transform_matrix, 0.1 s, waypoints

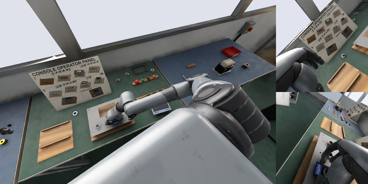R 349 -15 57, -10 5 -99, 32 95 2, 15, tips 17 24 108, 26 67 110, 6 45 64, -14 43 56. L 420 390 287, -1 0 -100, -90 43 1, 85, tips 17 4 123, 28 -98 125, 6 -98 124, -13 -41 67. Base. Head -33 57. Camera 108 -37 715, 45 -29 -84, -54 -84 0
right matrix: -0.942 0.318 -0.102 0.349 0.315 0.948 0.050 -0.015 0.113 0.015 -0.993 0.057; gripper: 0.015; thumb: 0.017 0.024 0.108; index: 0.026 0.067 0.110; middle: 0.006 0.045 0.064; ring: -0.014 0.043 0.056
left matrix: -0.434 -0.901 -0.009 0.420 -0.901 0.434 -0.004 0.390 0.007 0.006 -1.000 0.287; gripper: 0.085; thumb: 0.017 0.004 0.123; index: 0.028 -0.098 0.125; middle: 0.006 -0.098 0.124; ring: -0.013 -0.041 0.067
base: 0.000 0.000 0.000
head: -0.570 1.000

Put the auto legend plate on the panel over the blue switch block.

right matrix: -0.943 0.319 -0.095 0.349 0.315 0.948 0.052 -0.015 0.106 0.020 -0.994 0.057; gripper: 0.000; thumb: 0.017 0.028 0.107; index: 0.025 0.060 0.107; ring: -0.013 0.043 0.056
left matrix: -0.434 -0.901 -0.009 0.421 -0.901 0.434 -0.004 0.390 0.007 0.006 -1.000 0.287; gripper: 0.086; index: 0.029 -0.098 0.124; middle: 0.006 -0.097 0.124; ring: -0.013 -0.041 0.068
base: 0.000 0.000 0.001
head: -0.569 1.000
